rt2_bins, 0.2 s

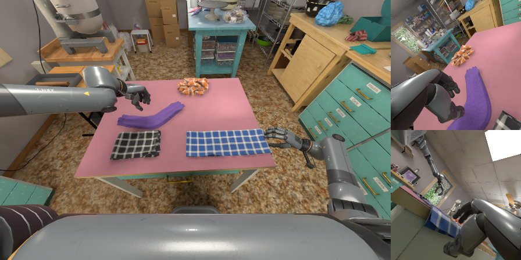R 476 -387 110, 34 72 -60, 27 54 80, 59, tips 17 9 124, 27 84 125, 6 85 125, -16 85 121. L 579 245 265, 2 -1 -100, -94 33 -2, 30, tips 16 -24 124, 26 -70 125, 6 -70 124, -15 -70 121. Base. Head 0 54. Camera 123 0 696, 58 0 -81, 0 -100 0

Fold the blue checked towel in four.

0 129 132 128 128 128 128 98 128 128 128 128 128 128 128 128 128 128 128 128 128 128 128 128 128 128 177 128 128 128 128 128 128 128 128 128 128 128 128 128 128 128 128 128
